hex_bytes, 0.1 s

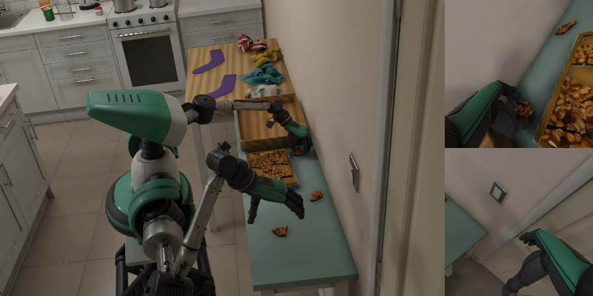R 29 808 919, 3 100 0, 98 -3 17, 96, tips 15 -12 123, 21 106 124, 4 106 125, -13 107 122, -28 104 102. L 189 1213 1779, 3 100 -2, -88 3 47, 30, tips 15 -23 124, 24 -68 125, 6 -69 126, -10 -40 63, -22 -39 57. Base. Camera 1229, -7 54 84, 99 12 0

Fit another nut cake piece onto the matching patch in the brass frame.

8008008008008008000008008008008008008008008008008008008008008008008007FD7C1800800800D7780080080080080080080080080080080080080A7F37EE800800800
